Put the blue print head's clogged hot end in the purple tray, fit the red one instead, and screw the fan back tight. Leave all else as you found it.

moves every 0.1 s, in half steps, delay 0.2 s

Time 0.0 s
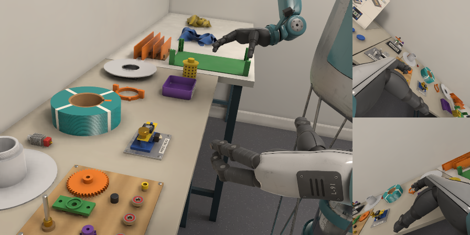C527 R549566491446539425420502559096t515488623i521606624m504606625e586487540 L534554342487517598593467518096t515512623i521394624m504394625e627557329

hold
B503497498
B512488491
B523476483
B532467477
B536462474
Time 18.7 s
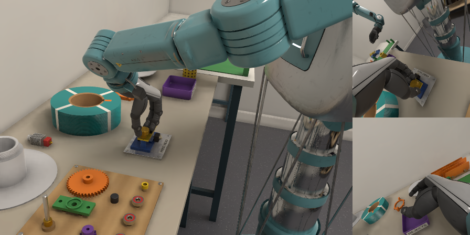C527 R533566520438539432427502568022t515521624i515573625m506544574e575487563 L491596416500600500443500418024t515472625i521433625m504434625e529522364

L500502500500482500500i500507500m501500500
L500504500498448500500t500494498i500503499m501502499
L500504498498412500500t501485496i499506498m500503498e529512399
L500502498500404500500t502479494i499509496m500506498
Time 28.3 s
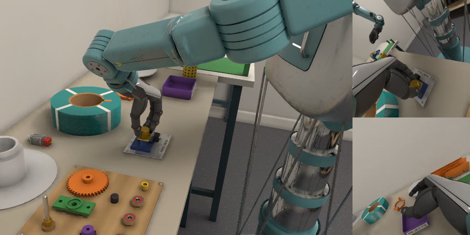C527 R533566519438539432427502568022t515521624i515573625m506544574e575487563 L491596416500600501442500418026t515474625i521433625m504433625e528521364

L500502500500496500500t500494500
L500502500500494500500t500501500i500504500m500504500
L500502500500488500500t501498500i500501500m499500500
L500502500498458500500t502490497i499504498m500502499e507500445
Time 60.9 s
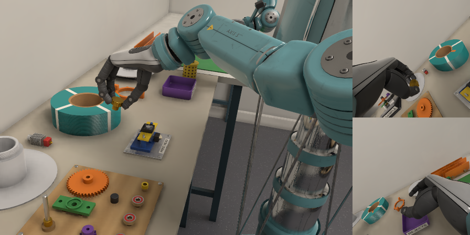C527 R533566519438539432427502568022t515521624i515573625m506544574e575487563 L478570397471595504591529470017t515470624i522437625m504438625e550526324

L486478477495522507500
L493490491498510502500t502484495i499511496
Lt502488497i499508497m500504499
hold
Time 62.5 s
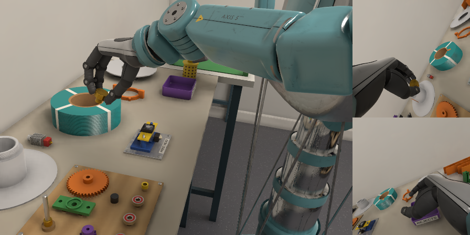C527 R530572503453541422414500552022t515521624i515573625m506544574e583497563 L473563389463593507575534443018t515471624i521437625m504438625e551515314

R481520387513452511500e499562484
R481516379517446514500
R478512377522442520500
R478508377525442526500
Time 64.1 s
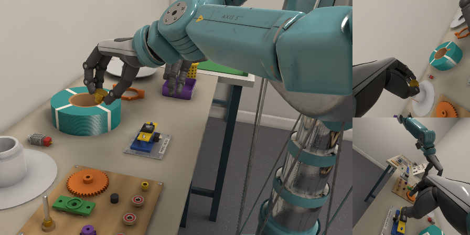C527 R506575428492596472468471410022t515521624i515573625m506544574e545533529 L473563389463593507575534443018t514471625i521437625m504437625e551515314

R467476489530494521500e468496455
R473478492524498518500
R479482494517500514500
R485488495513500509500
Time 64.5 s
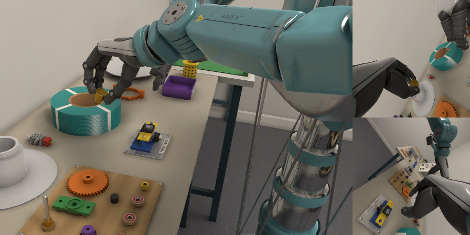C527 R496569425472596499481493402022t515521624i515573625m506544574e533531517 L473563389463593507575534443018t514471625i521437625m504437625e551515314

R490492499509500505500
hold
Lt502487496m500504499
hold
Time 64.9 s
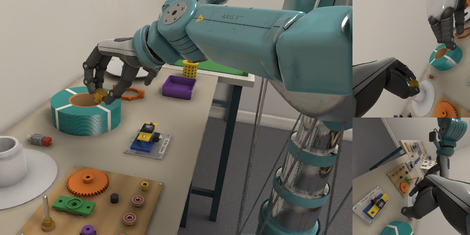C527 R492567424466594507481500402022t515521624i515573625m506544574e530529514 L473563389463593507575534443018t514471625i521437625m504437625e551515314

hold
R502526500
R502554500
R500584500
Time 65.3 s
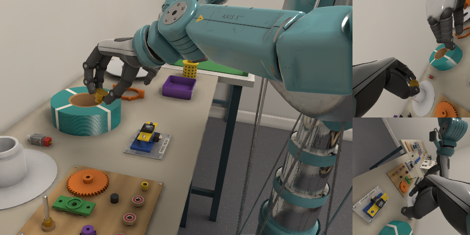C527 R492567424466594506481500402022t515521624i515573625m506544574e531530514 L473563389463593507575534443018t515470624i521437625m504437625e551515314

R500598500
R502586500
R502560498
R500534498
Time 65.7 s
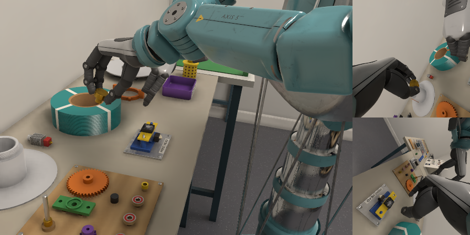C527 R492583425467594507481500402022t515521624i515573625m506544574e535535513 L473563389463593507575534443018t515470624i521437625m504437625e551515314

R500516500
R500506502
R500504500
R500502500500502500500
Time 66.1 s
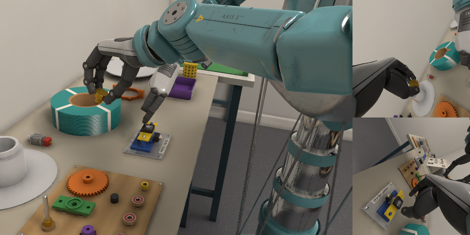C527 R493591424466594507481500402022t515521624i515573625m506544574e537538512 L473563389463593507575534443018t515470624i521437625m504437625e551515314

hold
hold
R500510500t500501500i500498500
R500520500t500506499i500497500
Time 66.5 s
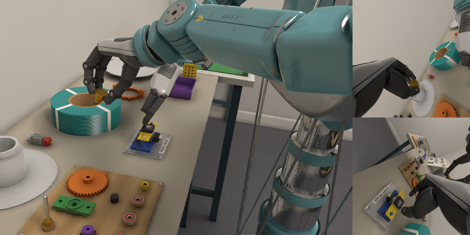C527 R493592424467594507480500402022t515521624i515573625m506544574e538538511 L473563389463593507575534443018t515470624i521437625m504437625e551515314

R500528500t500501500i500499500
R500530500t500505499i500496499
R500528500t500498500i499500500
R500524500
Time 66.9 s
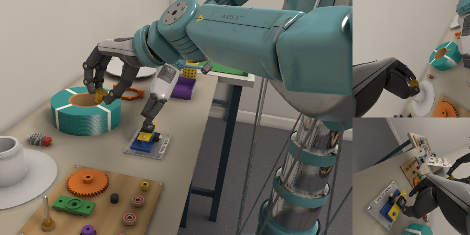C527 R493596424467594507480500402018t515524624i516571625m506544574e539540510 L473563389463593507575534443018t515470624i521437625m504437625e551515314

R500514500
hold
Rt501499501
Ri501502501
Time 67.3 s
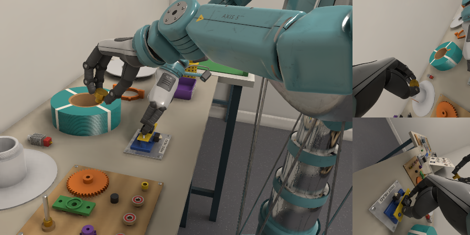C527 R493599424466594507480500402019t514523624i515570625m506544574e540540510 L473563389463593507575534443018t515470624i521437625m504437625e551514314

hold
Rt501504500i500496500
Rt501505500i500495500
R500506502
Rt501500500i500495500
Ri500494500
hold
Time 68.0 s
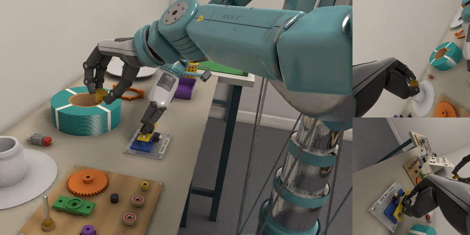C527 R493599424466594507480500402016t514524625i515568626m506544574e540540510 L473563389463593507575534443018t515470624i521437625m504437625e551515314

Ri501493500
Ri501493500
Rt501505499i501495498
Rt501512498i502491497m500500498
Rt501519495i502485494m500500497
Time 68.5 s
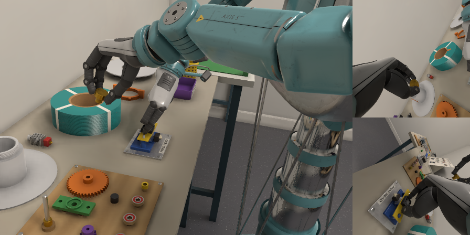C527 R493599424466594506481499402016t515522625i515562626m506544574e540540510 L473563389463593507575534443018t515470624i521437625m504437625e551515314

Rt502520495i503483494m500500497
R500500502m500500497
R500488502i503483494m500500497
R501472510m500500497
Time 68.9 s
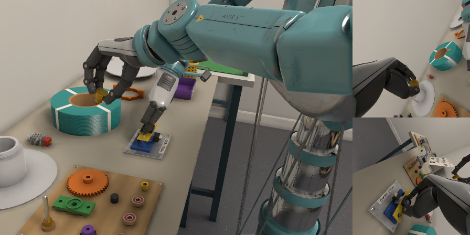C527 R493599424466594506480499402013t515524624i515562625m506544571e540540510 L473563389463593507575534443018t515470624i521437625m504437625e551515314

R506456526t501513497i502487496m500500497
R513460557t501510498i502488497m500500497
R521478592t500508499i501491498m500500497
R527504612t501510498i501489497m500500497
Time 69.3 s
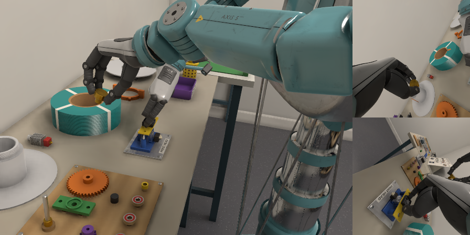C527 R493594426466594507480500402013t515525624i516563626m506544568e539539513 L473563389463593507575534443018t515470624i521437625m504437625e551515314

R527528612t501512497i501487496m500500497
R522542588t501514496i502486495m500501498
R513550557t501509498i502491497m500501498
R507548529
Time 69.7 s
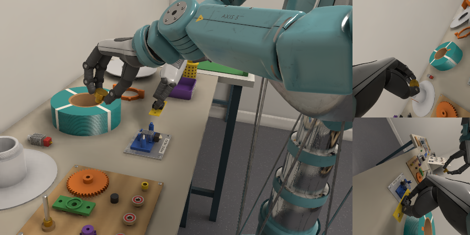C527 R498594447466594507480500402014t515524624i515562626m507544564e547533532 L473563389463593507575534443018t515470624i521437625m504437625e551515314

R503544512i501492498
R500538502
R500532498
R500520498
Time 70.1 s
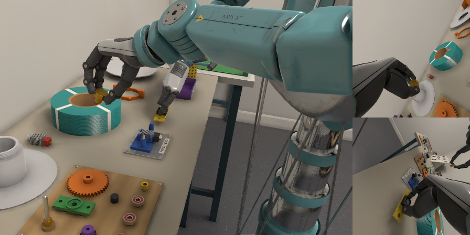C527 R500604455467594507480500402014t515524624i516562626m507545562e551533535 L473563389463593507575534443018t515470624i521437625m504437625e551515314

R500510500
hold
R500502500
hold
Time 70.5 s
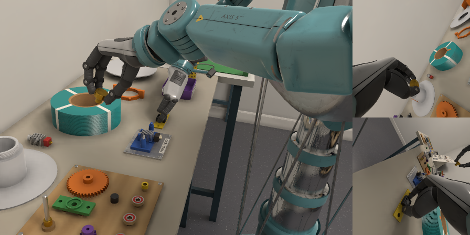C527 R500608455466594507480500402014t515524624i515563626m507545562e552534534 L473563389463593507575534443018t515470624i521437625m504437625e551515314

Rt501510498i502490497
Rt501512498i502488497
Rt501513497i502487496
Rt501515496i502485495
Rt501512497i502488496
R500502500500498500500t500504499i501496499
Rt500499500i500501500
Rt500499500i500502500
R500498502t500498500i500502500
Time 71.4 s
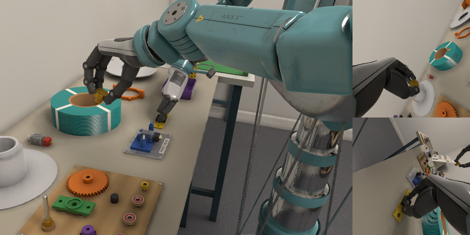C527 R500608455466594506481500402015t515524624i515562626m507545562e552534534 L473563389463593507575534443018t515470624i521437625m504437625e551515314

R500488502t500498500i500503500
R498474498500502500500t500495500i500507500m500500502
R497456490i500508500
R496444474t500499500m500498507
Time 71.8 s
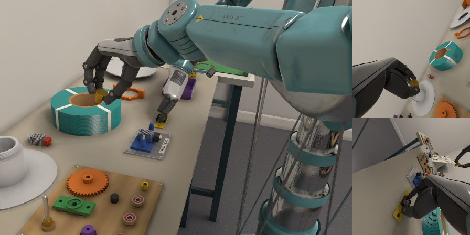C527 R500607455466594506481500402018t515522624i515565626m507545562e552534534 L473563389463593507575534443018t515470624i521437625m504437625e551515314

R490444439500500502500t500502500m500498508
R485454401500500504500t500503500m500499508
R483474383500500504500
R483492387500500504500m500501503
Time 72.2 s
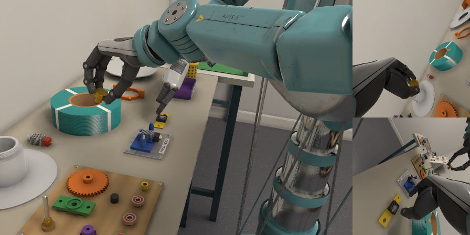C527 R498596446465594506480499402023t515520624i515573626m507543570e547536528 L473563389463593507575534443018t515470624i521437625m504437625e551515314

R488502419
R494504454
R496504478
R497504488
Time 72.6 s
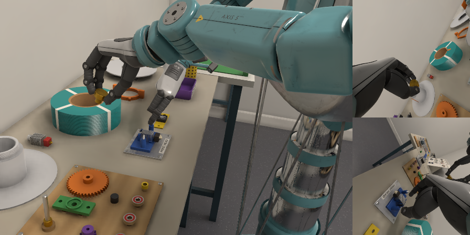C527 R495594426464593507480500402022t515521624i515573626m507544574e542541513 L473563389463593507575534443018t515470624i521437625m504437625e551515314

R499502494
R500500496
hold
hold
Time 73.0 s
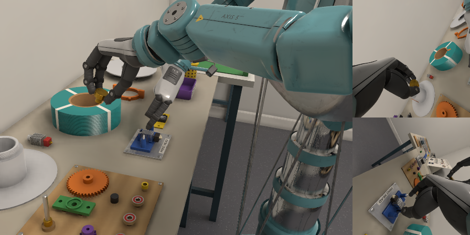C527 R495595424464593507480500402022t515521624i515573626m507544574e542541511 L473563389463593507575534443018t515470624i521437625m504437625e551515314

hold
R500512498t500501500i500497500
R498524498t501507499i501492499m500500499
R500534498t500502500i500497500m499500500e499504492
R500536500502500500500t500508499i500492498m500500499
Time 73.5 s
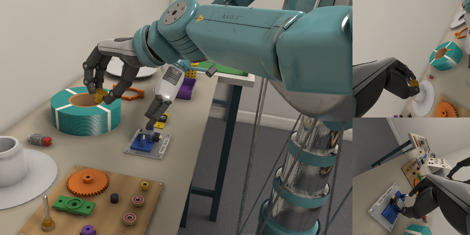C527 R495596424464593507480499402022t515521624i515572626m507544574e542542511 L473563389463593507575534443018t515470624i521437625m504437625e551515314

R500534500t499499500i499502500m500500501
R500528500
R500516500
hold
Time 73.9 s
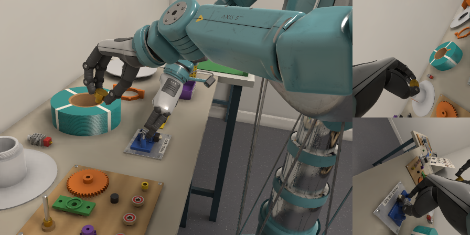C527 R495603424464593508480500402014t515526624i515567625m506544574e542543508 L473563389463593507575534443018t515470624i521437625m504437625e551515314

Ri500503501
hold
Ri500504501
Rt501504500i500496500
hold
Ri499495500
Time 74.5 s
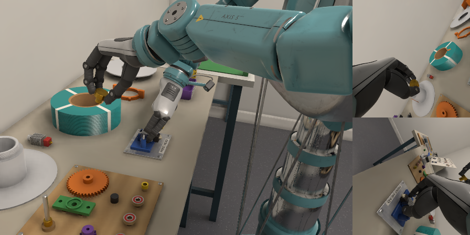C527 R495605424464593507480500402016t515525624i516568626m506544575e543543508 L473563389463593507575534443018t515470624i521437625m504437625e551515314

Rt500498500i500495500
Rt500498500i500495500
Ri501494500
Ri501494500
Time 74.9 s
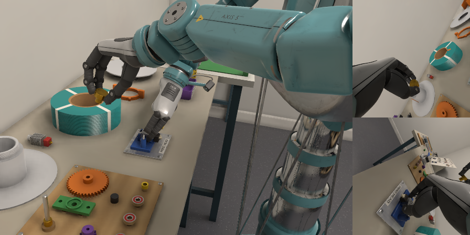C527 R495605424464593507480500402012t515526624i515562626m506544575e543543508 L473563389463593507575534443018t515470624i521437625m504437625e551515314

Rt500504500i500496499
Rt501512498i502489496m500500497
Rt501520495i503482492
R500496500t502520494i504480491m500500497
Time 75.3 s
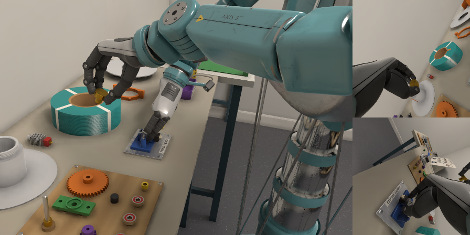C527 R495605423464593507480500402011t515525624i516559626m506544574e543543508 L473563389463593507575534443018t515470624i521437625m504437625e551515314

R500484500t502522494i504479491m500500497
R500470502t502521494m500500497
R502460502m500500497
R507446515i500477490m500500497
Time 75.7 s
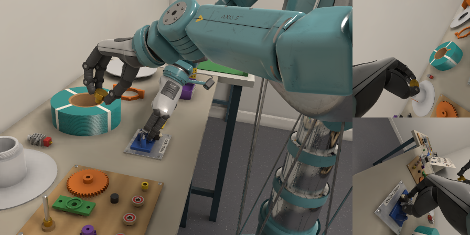C527 R494603424464593508480500402009t516527624i519558626m506544570e542543509 L472563389463593507575534443018t515470624i521437625m504437625e551515314

R512434543
R515438577500504500500t504519494m500500497 Lm500505498
R522452602500506500500
R527468618500506500500t505520494m500500497
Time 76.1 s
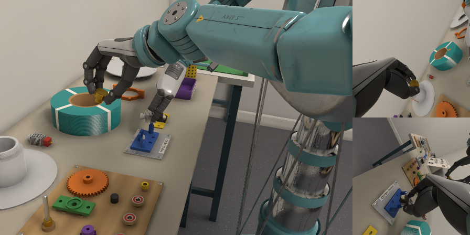C527 R496590432463593508479500402008t514528624i518559626m507544566e542538520 L472563389463593507575534443018t515470624i521437625m504437625e551515314

R526478624500504500500
R526488624500506500500
R526496624500506500500t505520494m500501499
R528502624500506500500
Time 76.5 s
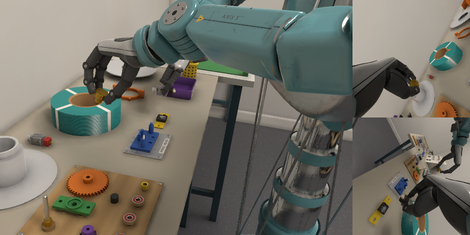C527 R501585455463593509476500403008t515528624i518558626m507544564e550530537 L473563389463593507575534443018t515471624i521437625m504438625e551515314

R526508626500506500500
R526514624500506498500
R526522624502506498500
R525528620502506500500
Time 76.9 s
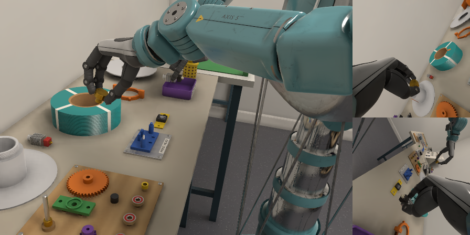C527 R507585481464593510472499404009t516527624i518558626m507545563e563514554 L473563389463593507575534443018t515471624i521437625m504438625e551515314

R525536614
R519534591500504500500
R511526557
R507516528
